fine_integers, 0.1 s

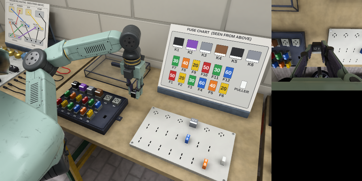R 634 -77 110, 0 -1 -100, 2 -100 1, 27. Base. Camera 80 -411 675, 65 39 -65, 47 -88 -5
63434,-7658,11037,31353,338,24,2685,0,0,0

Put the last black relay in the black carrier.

62892,-1999,11037,31391,320,-60,6,4,0,1
